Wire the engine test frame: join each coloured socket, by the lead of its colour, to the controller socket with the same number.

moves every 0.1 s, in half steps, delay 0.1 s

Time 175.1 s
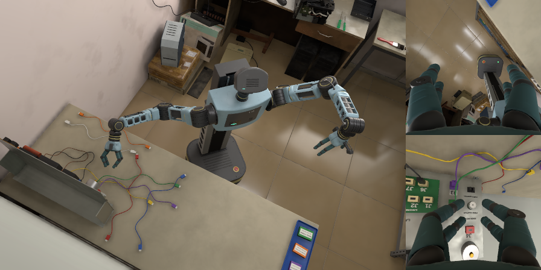C562 R412888396491557418599501490029t519478631i519523631m481522631r481478631e481878478 L684816399500600500405500467112t519566631i519434631m481434631r481566631e686790469

R654524456504462500500
R654524452503462498500
R653524450504462500500e532516512
R653524450504462500500e527512510
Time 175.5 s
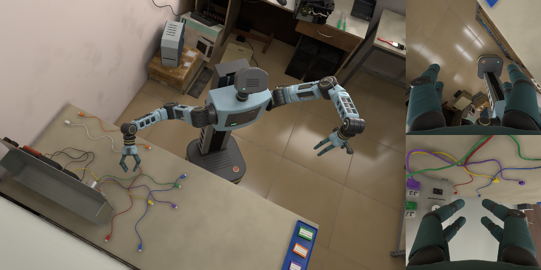C562 R439892390508559420599501510029t519478631i519523631m481522631r481478631e489883483 L684816399500600500405500467112t519566631i519434631m481434631r481566631e686790469

R653524450504462500500
R653524450504462500500
R653524450504464500500
R655524449504464500500
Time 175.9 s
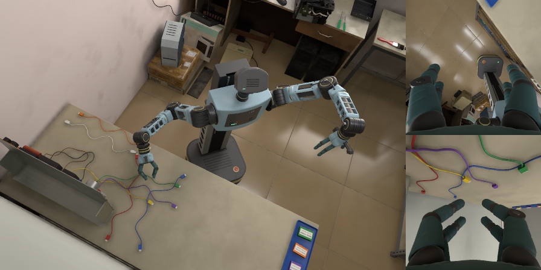C562 R465896382523562425595501531029t519478631i519523631m481522631r481478631e493885484 L684816399500600500405500467112t519566631i519434631m481434631r481566631e686790469

R655524449504464500500
R654524452504462500500
R653524453503464501500
R649522455503464501500
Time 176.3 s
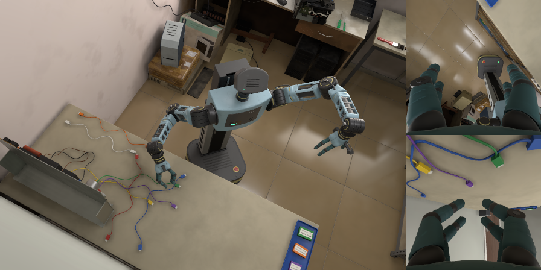C562 R491900374538564433587501549029t519478631i519523631m481522631r481478631e493887481 L684816399500600500405500467112t519566631i519434631m481434631r481566631e686790469

R644520458503466501500
R618516465503472501500
R588512478502478499500
R550506488
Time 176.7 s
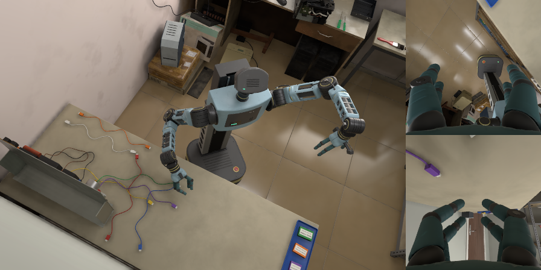C562 R516904367549565442576500565029t519478631i519523631m481522631r481478631e489889473 L684816399500600500405500467112t519566631i519434631m481434631r481566631e686790469

R523504496500494500500
hold
hold
hold
